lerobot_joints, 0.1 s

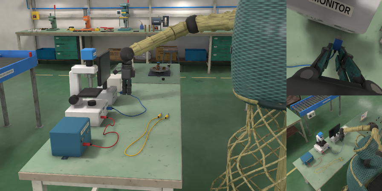R joints 82 52 78 92 -99 -71 35, 784 -344 58, 3 -3 -100, 13 -99 3, 20. Torso joints 754. Base. Camera 264 1351 598, 23 -92 -31, -97 -24 -1
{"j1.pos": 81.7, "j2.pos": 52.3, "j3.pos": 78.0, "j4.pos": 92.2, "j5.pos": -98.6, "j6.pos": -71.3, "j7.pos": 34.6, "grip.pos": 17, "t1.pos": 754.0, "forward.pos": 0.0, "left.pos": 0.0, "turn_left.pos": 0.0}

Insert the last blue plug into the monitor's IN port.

{"j1.pos": 81.7, "j2.pos": 52.0, "j3.pos": 77.9, "j4.pos": 91.5, "j5.pos": -98.4, "j6.pos": -71.2, "j7.pos": 34.2, "grip.pos": 0, "t1.pos": 753.9, "forward.pos": 0.0, "left.pos": 0.0, "turn_left.pos": 0.0}
